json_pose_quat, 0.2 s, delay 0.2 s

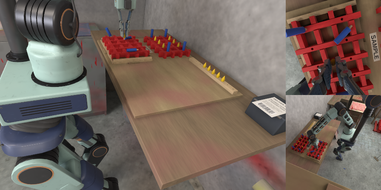R 353 419 967, 1 -1 -100, 100 0 1, 13. Base. Camera 64 -506 1273, 35 73 -59, 93 -36 10
{"arm": {"position": [0.353, 0.419, 0.967], "rotation": [0.007, 0.706, 0.708, -0.003], "gripper": 0.013}, "base": [0.000, 0.000, 0.000]}

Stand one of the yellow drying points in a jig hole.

{"arm": {"position": [0.306, 0.458, 0.964], "rotation": [0.002, 0.706, 0.708, 0.002], "gripper": 0.000}}
